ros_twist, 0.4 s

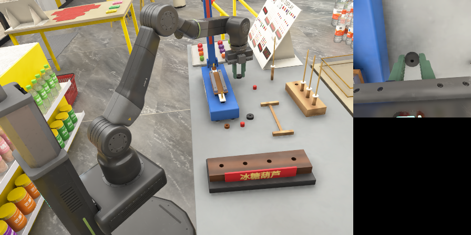R 701 -96 42, 0 0 -100, 80 -60 0, 27. Base. Camera -206 -726 664, 50 63 -60, 70 -70 -15

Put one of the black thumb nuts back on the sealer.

twist: {linear: {x: -0.036, y: 0.062, z: 0.133}, angular: {x: 0.05, y: -0.14, z: 1.71}}
gripper: {position: 0.000}
cmd_vel: {linear: {x: 0.000, y: 0.000}, angular: {z: 0.000}}
